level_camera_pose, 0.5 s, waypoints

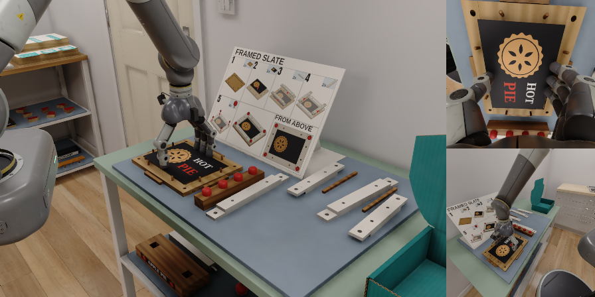R -128 512 1041, -3 100 2, 77 1 64, 109, tips 0 -66 176, 30 66 179, 0 66 178, -30 66 178. Base. Camera 563, -2 43 90, 100 4 0
R468628510497600502577501564109t500500500i500500500m500500500r500500500 B500500500

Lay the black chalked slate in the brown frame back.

R469629510499600502577499564094t500530499i500486501m500486501r500486501
